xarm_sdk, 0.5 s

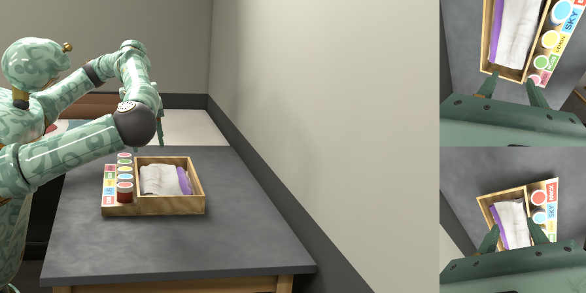R 488 34 177, 21 1 -98, -98 0 -21, 58. L 491 229 179, 20 -1 -98, -98 1 -20, 58. Base. Camera 402 -1280 585, 20 94 -29, 98 -19 6
right.set_servo_cartesian([488.0, 34.0, 177.5, -167.9, 0.3, -90.2])
right.set_gripper_position(449)
left.set_servo_cartesian([491.2, 228.6, 178.7, -168.3, -0.5, -90.4])
left.set_gripper_position(450)
base.move(0.0, 0.0, 0.0)

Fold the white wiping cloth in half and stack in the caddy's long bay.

right.set_servo_cartesian([481.4, 33.9, 207.4, -163.5, 0.2, -90.2])
right.set_gripper_position(472)
left.set_servo_cartesian([484.6, 228.4, 208.6, -164.2, -0.3, -90.5])
base.move(-0.2, 0.0, 0.0)
